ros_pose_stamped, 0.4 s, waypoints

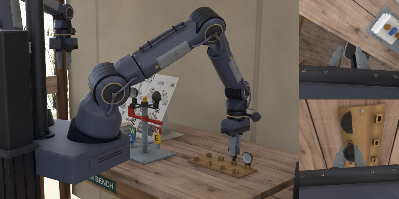R 472 -442 54, 0 0 -100, -97 25 0, 20. L 403 298 316, -1 0 -100, 21 -98 0, 31. Base. Camera -960 -997 533, 83 53 -19, 54 -84 0
right_pose: {position: {x: 0.4720, y: -0.4417, z: 0.0542}, orientation: {x: -0.613, y: 0.790, z: 0.001, w: 0.003}}
right_gripper: {position: 0.0196}
left_pose: {position: {x: 0.4028, y: 0.2980, z: 0.3157}, orientation: {x: -0.995, y: -0.103, z: 0.003, w: 0.001}}
left_gripper: {position: 0.0305}
base: {forward: 0.0000, left: 0.0000, turn_left: 0.000}

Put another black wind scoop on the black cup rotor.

right_pose: {position: {x: 0.4468, y: -0.3665, z: 0.1868}, orientation: {x: -0.734, y: 0.679, z: 0.000, w: -0.002}}
right_gripper: {position: 0.0008}
left_pose: {position: {x: 0.4025, y: 0.2983, z: 0.3157}, orientation: {x: -0.995, y: -0.103, z: 0.003, w: 0.001}}
base: {forward: 0.0001, left: 0.0002, turn_left: 0.000}
